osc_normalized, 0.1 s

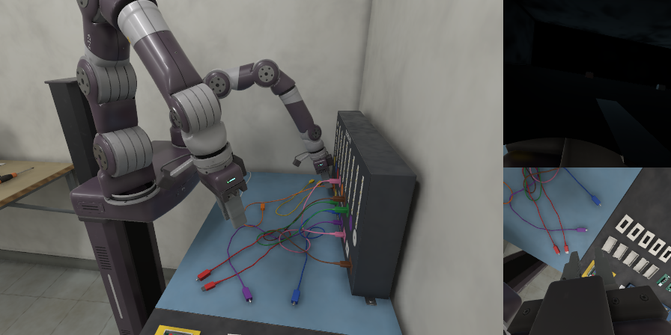R 342 -287 262, 18 17 -97, 68 -73 0, 26. L 580 281 62, 36 0 -93, 0 -100 0, 15. Base. Camera 464 -731 562, -17 90 -40, 98 17 -3

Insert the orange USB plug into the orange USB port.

[0.000, 0.000, 0.000, 0.000, 0.000, 0.000, 0.45, 0.005, 0.002, 0.001, 0.001, 0.004, 0.001, 0.45, 0.000, 0.000, 0.000]
